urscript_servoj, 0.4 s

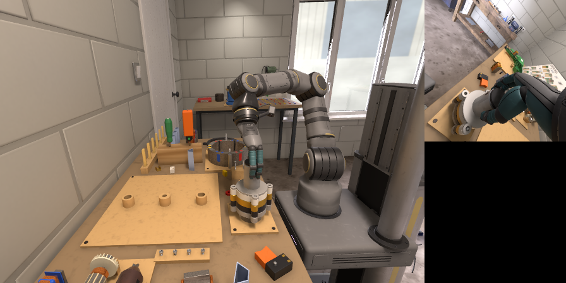R joints -82 -36 -52 115 4 67 -58, 316 142 143, 0 0 -100, 3 100 0, 44, tips 12 10 104, 19 67 106, 4 67 106. Torso joints 427. Base. Camera 418 614 383, -1 -94 -33, -100 2 -3
servoj([-1.4271, -0.6207, -0.9011, 2.0120, 0.0635, 1.1756, -1.0192])
rq_move(115)
set_thumb([0.012, 0.010, 0.104])
set_index([0.019, 0.067, 0.106])
set_middle([0.004, 0.067, 0.106])
set_torso([0.427])
set_base([0.000, 0.000, 0.0000])

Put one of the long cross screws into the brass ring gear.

servoj([-1.4273, -0.6168, -0.8921, 1.9861, 0.0663, 1.1985, -1.0099])
rq_move(88)
set_thumb([0.013, 0.006, 0.104])
set_index([0.019, 0.072, 0.106])
set_middle([0.005, 0.072, 0.105])
set_base([0.000, 0.000, 0.0001])
